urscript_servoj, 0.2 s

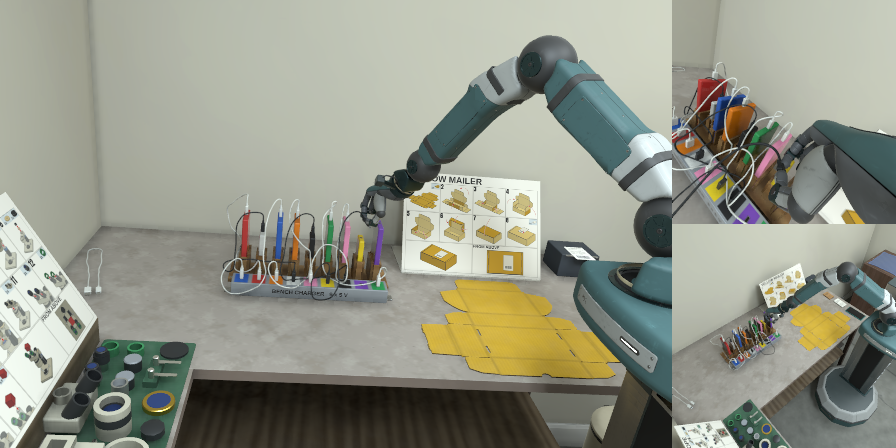R joints 59 49 92 -4 23, 431 -560 200, 27 1 -96, 23 -97 5, 1, tips 17 35 106, 19 55 108, 7 45 63. Torso joints 767. Base. Camera 659 735 707, -11 -92 -37, -99 8 10
servoj([1.0256, 0.8539, 1.6086, -0.0638, 0.3966])
rq_move(253)
set_thumb([0.017, 0.035, 0.106])
set_index([0.019, 0.055, 0.108])
set_middle([0.007, 0.045, 0.063])
set_torso([0.767])
set_base([0.000, 0.000, 0.0000])

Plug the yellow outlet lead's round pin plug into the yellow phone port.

servoj([1.0800, 0.9267, 1.4826, -0.0372, 0.4911])
rq_move(254)
set_thumb([0.019, 0.044, 0.102])
set_index([0.021, 0.046, 0.103])
set_base([0.000, 0.000, -0.0005])
